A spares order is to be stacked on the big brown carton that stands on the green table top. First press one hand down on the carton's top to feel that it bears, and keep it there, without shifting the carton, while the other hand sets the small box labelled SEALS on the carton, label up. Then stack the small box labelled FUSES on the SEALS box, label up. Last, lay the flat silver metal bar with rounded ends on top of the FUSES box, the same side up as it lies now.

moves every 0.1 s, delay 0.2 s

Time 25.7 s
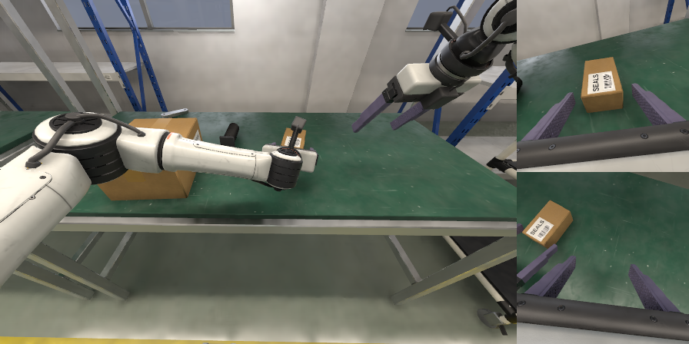C542 R578553358493586551599500513102e618541275 L528580371524543587596500473098e439533303

L500500500500500500490
L500500500500500500490
L500500501500500500490
hold
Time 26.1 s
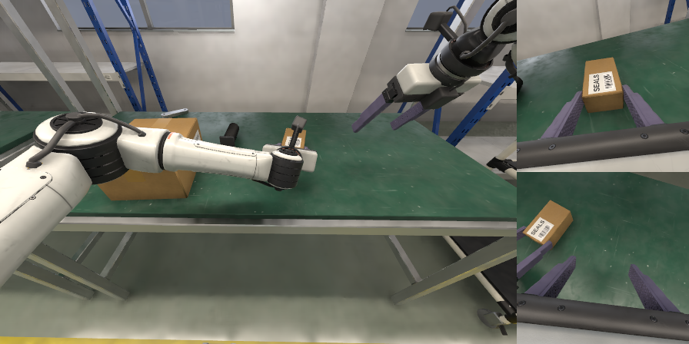C542 R578553358493586551599500513102e618541275 L528580371524543587597500474074e439533303

hold
hold
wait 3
L500490500
L500481500e498486499
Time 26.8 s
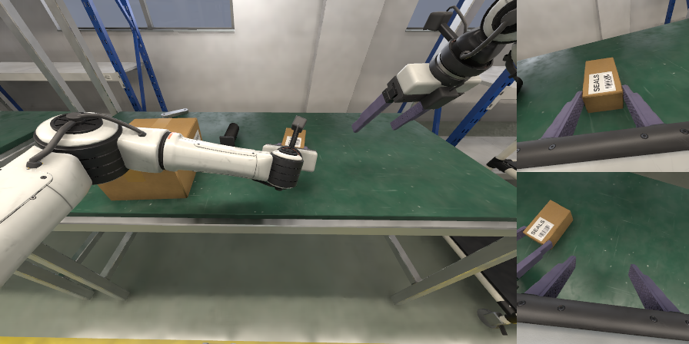C542 R578553358493586551599500513102e618541275 L528580371524543587597500474073e439533303

L500478500e498486499
L500483499501500500500e498490499
L500490500
L500496500
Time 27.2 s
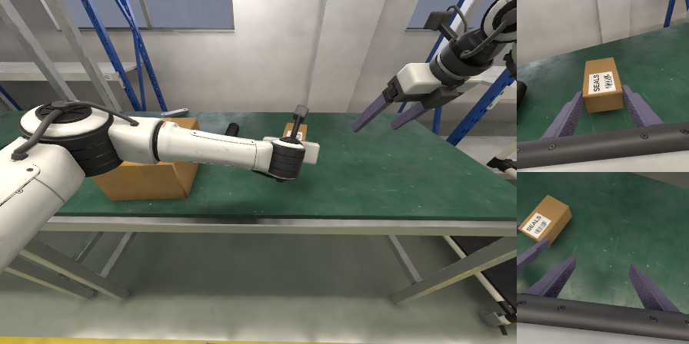C542 R578553358493586551599500513102e618541275 L528573371524543587596500474073e439528302

hold
hold
L494490502
R498500499500500500460 L487478505500498500500
